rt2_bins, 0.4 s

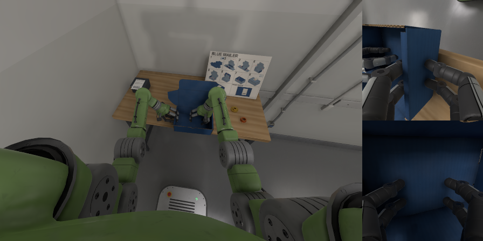R 572 -33 897, 0 30 -95, -3 95 30, 64, tips 19 -36 146, 18 44 146, -18 44 146, -18 -37 146. L 548 114 916, 3 -65 -76, -4 76 -65, 7, tips 18 10 142, 18 -13 145, -18 -14 145, -18 11 142. Base. Head 8 56. Camera 100 12 1574, 55 8 -83, 14 -99 0

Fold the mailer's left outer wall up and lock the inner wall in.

0 128 128 128 128 128 128 70 128 122 126 128 128 128 128 128 128 128 124 127 128 128 128 128 128 128 254 128 128 128 128 128 128 128 129 127 128 128 128 128 128 128 128 128
